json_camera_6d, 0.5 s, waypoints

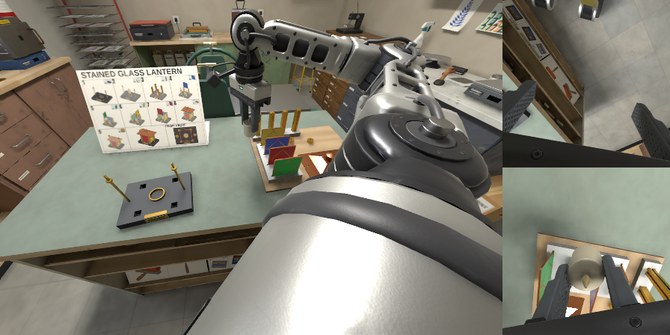R -4 -125 480, 1 68 73, -59 -59 56, 36. L -247 169 63, 0 68 73, -60 58 -55, 110. Base. Head -53 47. Camera 461, 0 -69 -73
{"right": {"position": [-0.004, -0.125, 0.480], "rotation": [-0.809, 0.434, -0.397, -0.588, -0.587, 0.557], "gripper": 0.036}, "left": {"position": [-0.247, 0.169, 0.063], "rotation": [0.800, 0.438, -0.411, -0.600, 0.583, -0.548], "gripper": 0.110}, "base": [0.000, 0.000, 0.000], "head": [-0.924, 0.815]}

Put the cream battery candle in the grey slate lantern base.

{"right": {"position": [-0.185, -0.084, 0.410], "rotation": [-0.836, 0.401, -0.375, -0.549, -0.606, 0.576], "gripper": 0.026}, "left": {"position": [-0.247, 0.169, 0.063], "rotation": [0.800, 0.437, -0.411, -0.600, 0.583, -0.547], "gripper": 0.110}, "base": [0.000, 0.000, 0.000], "head": [-0.922, 0.814]}
